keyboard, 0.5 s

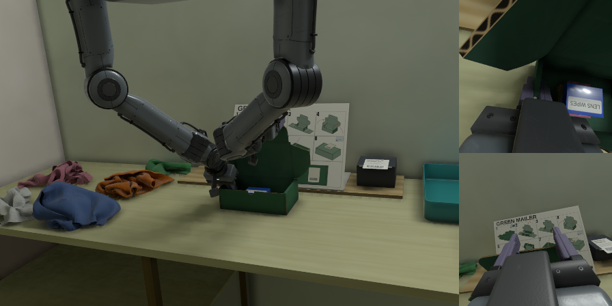R 106 253 1305, 40 -11 91, 92 0 -40, 70. L -34 486 1338, 25 77 59, 92 0 -40, 13. Base. Camera 525, -2 26 97, 100 8 0

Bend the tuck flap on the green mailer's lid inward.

R> a8 f21 s18 L> f1 x13
